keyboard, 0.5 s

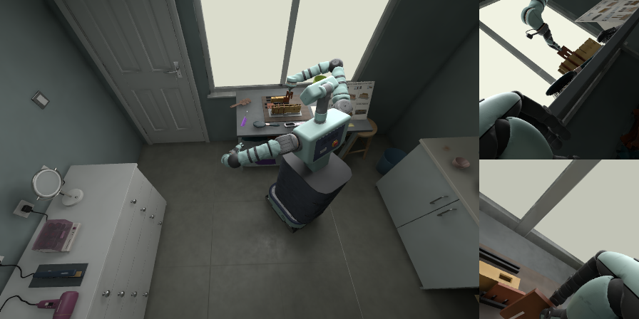R 374 1043 1383, 3 100 7, 38 -8 92, 0, tips 13 31 104, 14 44 105, 5 38 52. L -30 1290 1003, 32 71 62, -44 69 -57, 18, tips 13 -24 105, 18 -55 105, 3 -55 106. Base. Camera 1996, -3 82 57, 100 4 0

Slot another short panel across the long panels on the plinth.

R> a1 s22 e20
